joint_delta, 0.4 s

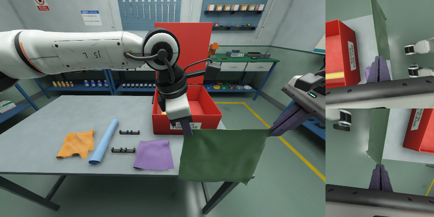R joints 141 74 -120 115 -77 96 -51, 400 -369 1048, 17 -3 -99, 99 -1 17, 2. L joints 113 15 -91 99 -71 71 -6, 402 -83 1046, 9 -34 -94, -100 1 -10, 2. Torso joints 333. Base. Head 0 36. Camera 158 0 1317, 81 0 -59, 0 -100 0

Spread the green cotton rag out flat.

R473434476417503447466498 L479484494418493511431498 B500500500 E500501
